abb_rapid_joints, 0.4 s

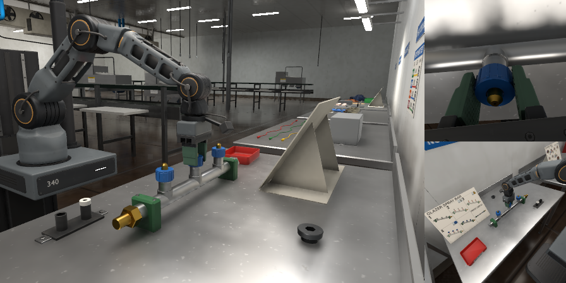R joints -12 39 80 0 60 5, 585 109 973, 0 1 -100, 11 -99 -1, 39. Torso joints 512. Camera 1023 -526 1178, -51 84 -20, 85 52 2
MoveAbsJ [-11.6,39.3,80.4,0.5,60.1,5.1], vmax, fine, tool0;
g_MoveTo 38.8;
Set_torso [512.1];

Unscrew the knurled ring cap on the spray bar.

MoveAbsJ [-11.9,39.2,80.3,-0.3,59.9,-46.9], vmax, fine, tool0;
g_MoveTo 0.0;
